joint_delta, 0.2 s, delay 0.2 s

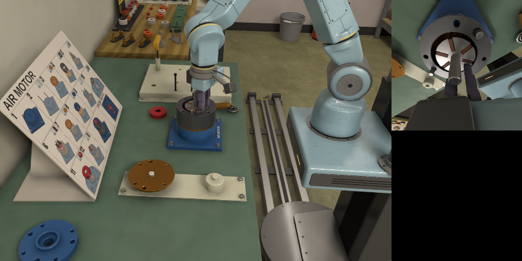R joints 12 26 37 115 -35 53 52, 474 130 90, -1 1 -100, -48 -88 0, 13. Torso joints 482. Base. Camera 447 932 574, 4 -81 -58, -100 -7 2

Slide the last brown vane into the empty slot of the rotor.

R504491504496505513489501 B500500500
